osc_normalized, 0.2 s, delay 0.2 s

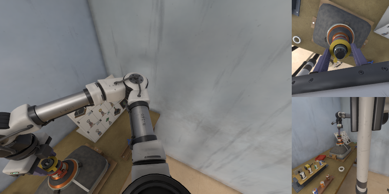R 302 403 285, -2 8 -100, 93 36 1, 52. Base. Head 13 41. Camera 252 19 728, 73 17 -66, 23 -97 0

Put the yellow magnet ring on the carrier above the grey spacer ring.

[0.000, -0.005, -0.002, 0.000, 0.000, 0.000, 0.24, 0.000, 0.000, 0.000, 0.000, 0.000]
